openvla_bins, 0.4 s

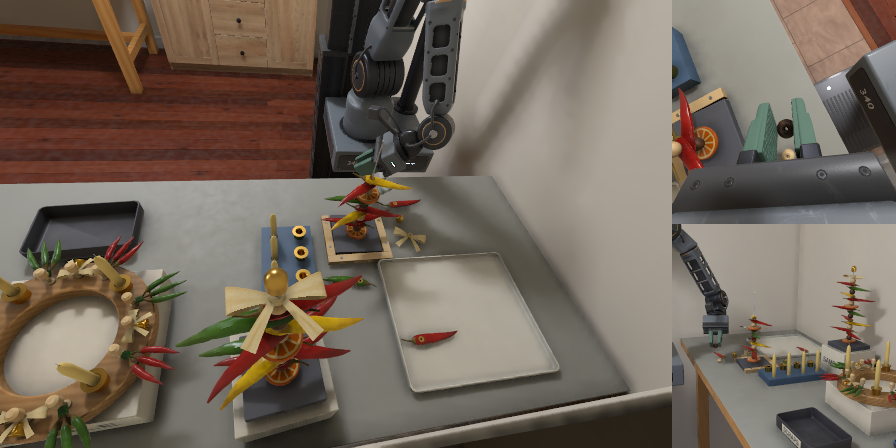R 66 -143 751, -78 29 55, 15 -76 63, 19. Base. Camera 1392, 13 -61 -78

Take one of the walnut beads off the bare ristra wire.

122 157 166 128 129 130 41 128 128 128
